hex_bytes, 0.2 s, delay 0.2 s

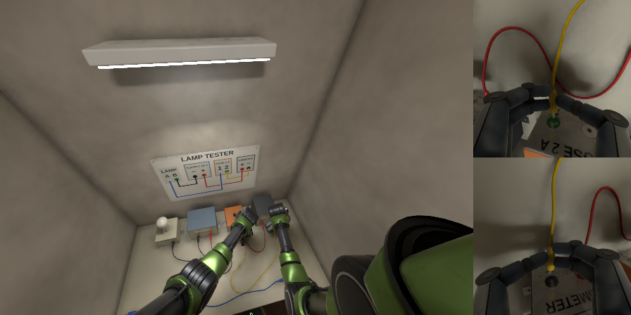R 210 950 393, -24 97 -4, -93 -25 -28, 4, tips 0 -13 127, 12 9 130, -12 8 130. L 41 949 360, 24 97 6, -96 24 -13, 5, tips 0 13 127, 12 -9 129, -12 -9 130. Base. Camera 1843, 0 68 73, 100 0 0

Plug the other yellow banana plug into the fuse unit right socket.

7FF8087FE800800800FFF8008008008008008008008008008058067FF800800800FFF800800800800800800800800800800800800
